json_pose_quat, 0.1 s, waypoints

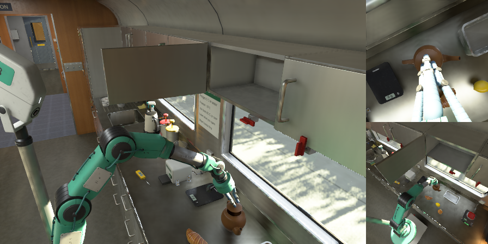R 879 4 1059, 43 -8 -90, 27 -94 21, 19. Camera 189 -824 2017, 38 83 -41, 91 -42 -1
{"arm": {"position": [0.879, 0.004, 1.059], "rotation": [0.077, 0.962, 0.155, 0.213], "gripper": 0.019}}

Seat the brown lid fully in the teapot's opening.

{"arm": {"position": [0.879, 0.004, 1.058], "rotation": [0.080, 0.961, 0.155, 0.216], "gripper": 0.000}}
